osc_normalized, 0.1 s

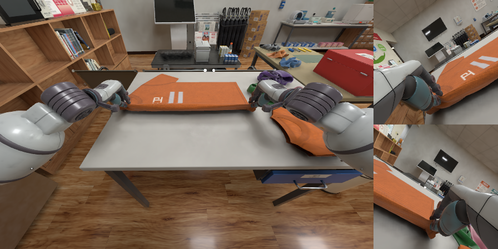R 742 -314 873, 46 0 -89, 89 0 46, 0, tips 22 47 154, 31 64 155, 5 60 152. L 741 290 872, 45 0 -89, -89 0 -45, 0, tips 20 -49 154, 34 -63 154, 6 -66 155. Base. Head 0 46. Camera 262 0 1217, 70 0 -72, 0 -100 0

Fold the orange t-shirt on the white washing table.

[-0.041, 0.000, -0.040, 0.001, 0.009, -0.001, 1.00, 0.000, 0.000, 0.000, 0.000, 0.000, 0.000, 0.000, 0.000, 0.000, -0.049, 0.000, -0.042, -0.003, 0.020, -0.001, 1.00, 0.000, 0.000, 0.000, 0.000, 0.000, 0.000, 0.000, 0.000, 0.000, 0.000, 0.000, 0.000, 0.000, 0.000]
